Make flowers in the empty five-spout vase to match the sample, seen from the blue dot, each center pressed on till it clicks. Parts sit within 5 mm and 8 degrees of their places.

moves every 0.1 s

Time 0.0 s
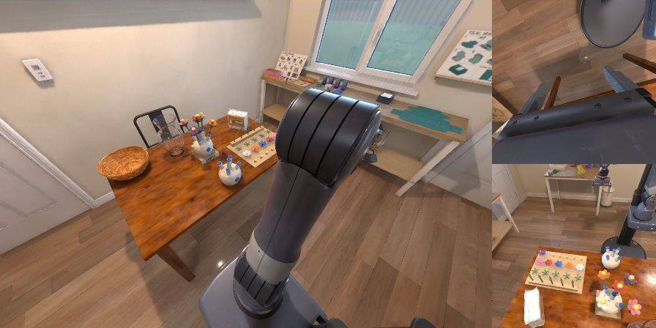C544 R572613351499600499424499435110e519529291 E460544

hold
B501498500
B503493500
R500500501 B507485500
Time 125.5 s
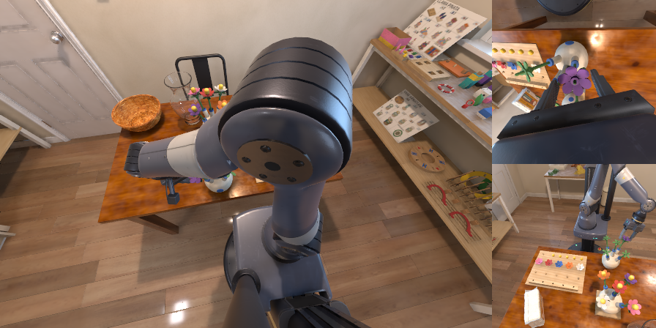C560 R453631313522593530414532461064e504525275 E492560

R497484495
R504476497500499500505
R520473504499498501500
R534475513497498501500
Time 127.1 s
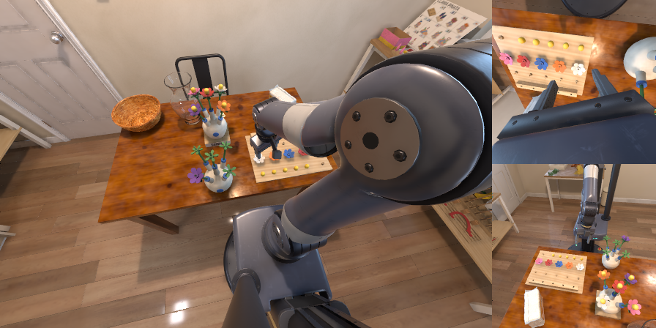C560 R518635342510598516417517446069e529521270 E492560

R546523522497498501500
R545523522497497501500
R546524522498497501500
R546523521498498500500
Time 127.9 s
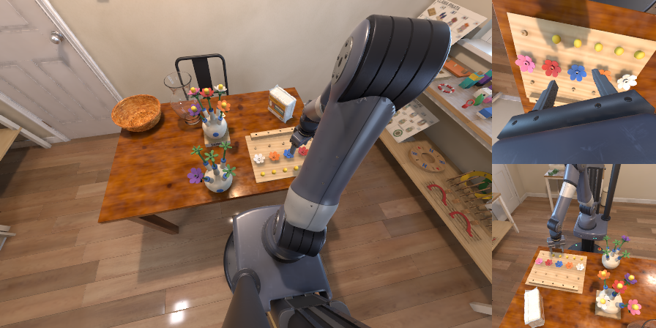C560 R557655360504600507421508439069e539529303 E492560

R547524522497497501500
R546524521497497501500
R546524521497498501500
R543522520497498501500
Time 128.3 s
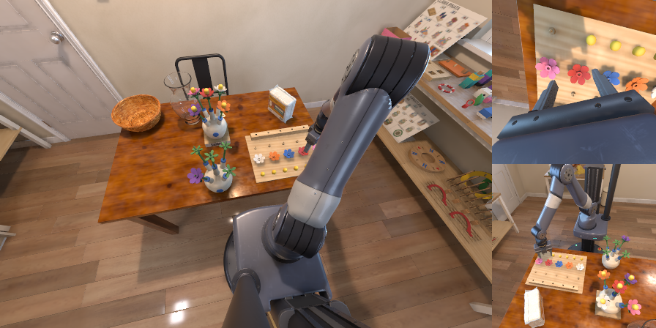C560 R577665370501600502423502436069e552540317 E492560

R540521518497498500500
R533517515498498500500
R522511510
R512505505500500500500
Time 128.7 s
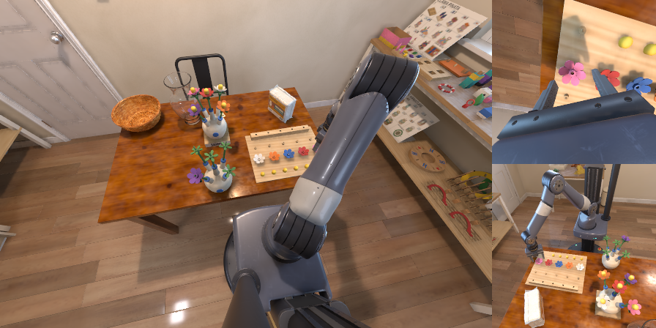C560 R589672375500600499425500434069e561550325 E492560

hold
hold
R499500499
hold
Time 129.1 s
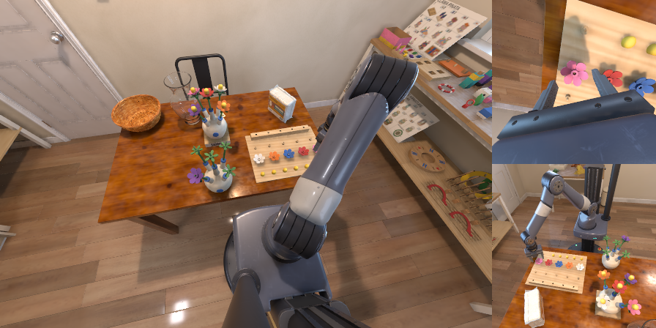C560 R590672376500600500425500434069e562551325 E492560

R500501499
R500504499
R500510499
R500516499
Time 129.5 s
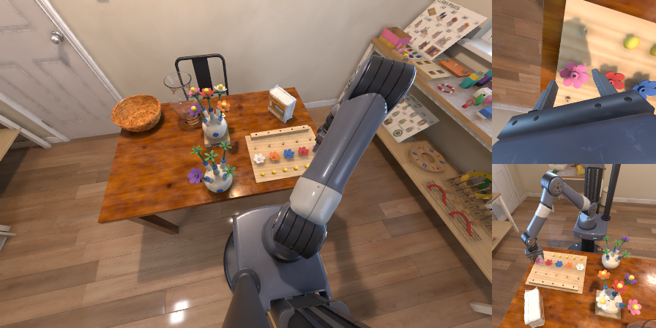C560 R590675376500600500425500434069e563552326 E492560

R501517499
R501512500
R500506500
hold
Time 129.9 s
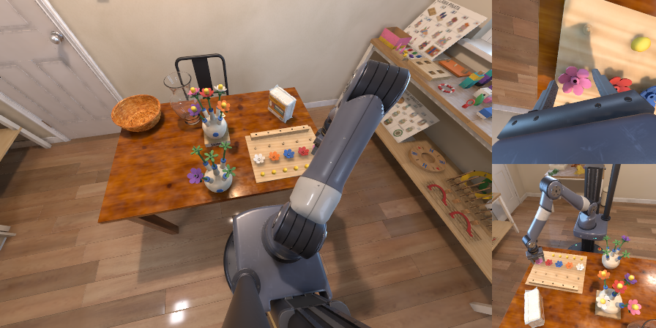C560 R590680376500600500425500434069e564556329 E492560

R499500499
R500500499500500500476
hold
R500499499
hold
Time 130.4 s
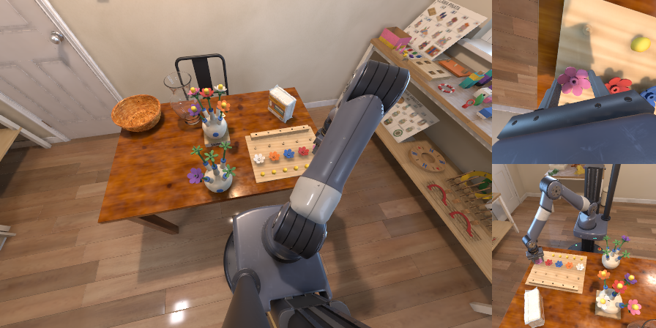C560 R590680375500600499425500434054e564556329 E492560

hold
hold
R500498500500500500492
R500491499
R497482499
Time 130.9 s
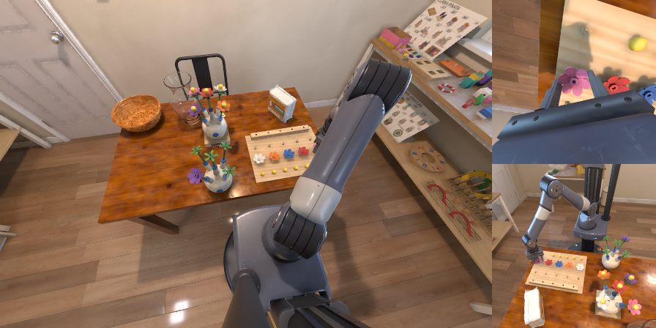C560 R590678375500600499425500434052e564555328 E492560

R486474497500502499500
R473470495500504498500
R461472493499505497500
R454476491499507497500
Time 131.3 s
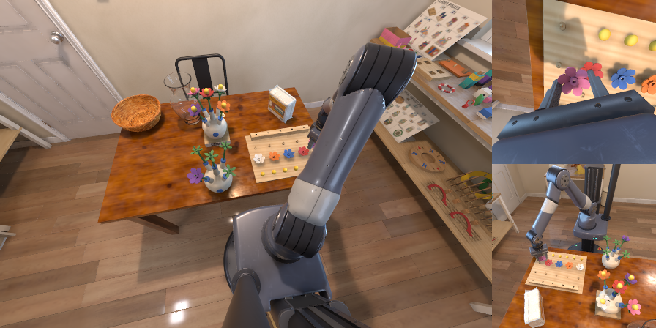C560 R577666373504600499421502439052e555545323 E492560

R451477490499507497500
R451477490499507498500
R451477491499507498500
R451477491499508497500
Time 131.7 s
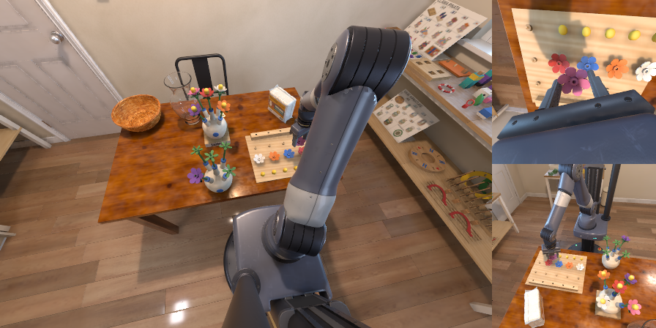C560 R558657370508600497415505447052e541536315 E492560

R451477491499508497500
R451476491500507497500
R452477490499507498500
R451477490499507498500
